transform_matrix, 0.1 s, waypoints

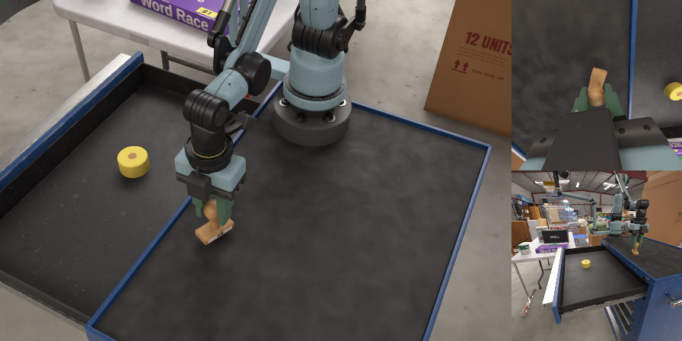R 346 -26 175, 0 0 -100, 3 -100 0, 30. Camera 831 296 894, -61 -31 -73, -46 89 1
matrix: 1.000 0.029 0.000 0.346 0.029 -1.000 0.002 -0.026 0.000 -0.002 -1.000 0.175; gripper: 0.030

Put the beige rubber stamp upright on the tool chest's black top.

matrix: 1.000 0.030 0.003 0.346 0.030 -1.000 -0.004 -0.025 0.003 0.005 -1.000 0.166; gripper: 0.000
